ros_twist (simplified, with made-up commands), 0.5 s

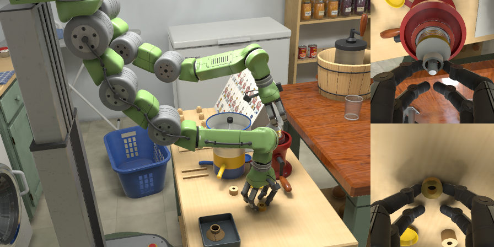R 541 -225 16, -3 7 -100, -94 -34 0, 28, tips 19 -22 146, 18 22 146, -18 20 146, -18 -20 146. L 677 -33 218, 36 -10 -93, 26 96 0, 24, tips 18 21 147, 18 -19 147, -18 -11 144, -18 10 144. Base. Camera 222 -1206 856, 8 88 -46, 99 -13 -7

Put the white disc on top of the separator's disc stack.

right_twist: {linear: {x: 0.001, y: 0.001, z: 0.002}, angular: {x: 0.00, y: 0.00, z: 0.00}}
right_gripper: {position: 0.009}
right_thumb: {thumb_x: 0.000, thumb_y: 0.051, thumb_z: -0.026}
right_index: {index_x: 0.000, index_y: -0.065, index_z: -0.040}
right_middle: {middle_x: 0.000, middle_y: -0.060, middle_z: -0.032}
right_ring: {ring_x: 0.000, ring_y: 0.061, ring_z: -0.032}
left_twist: {linear: {x: 0.000, y: 0.000, z: -0.009}, angular: {x: 0.00, y: 0.00, z: 0.00}}
left_gripper: {position: 0.035}
left_thumb: {thumb_x: 0.000, thumb_y: 0.017, thumb_z: 0.001}
left_index: {index_x: 0.000, index_y: -0.021, index_z: 0.002}
left_middle: {middle_x: 0.000, middle_y: -0.019, middle_z: 0.002}
left_ring: {ring_x: 0.000, ring_y: 0.021, ring_z: 0.003}
cmd_vel: {linear: {x: 0.000, y: 0.000}, angular: {z: 0.000}}
